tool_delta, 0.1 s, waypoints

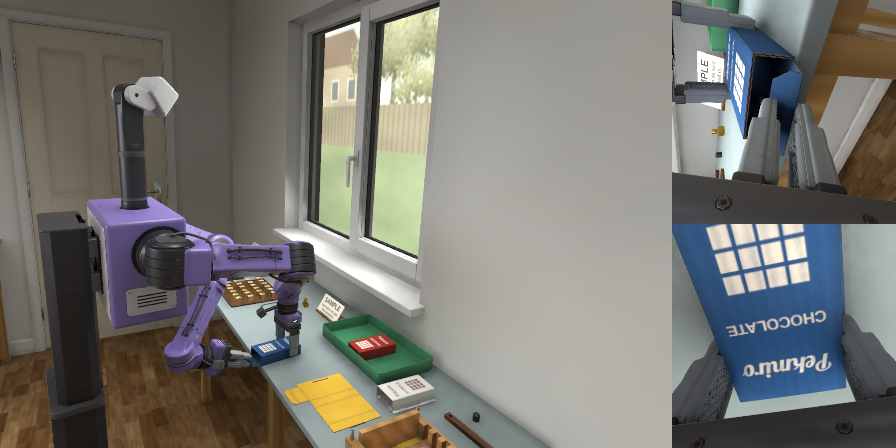R -132 704 1301, 0 100 0, -58 0 81, 77. L -251 710 1217, 76 35 55, -28 94 -20, 13. Base. Camera 1486, 1 22 98, 100 -4 0

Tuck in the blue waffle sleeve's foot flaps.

R501500501500500500498 L499486511486500500499 B500500501
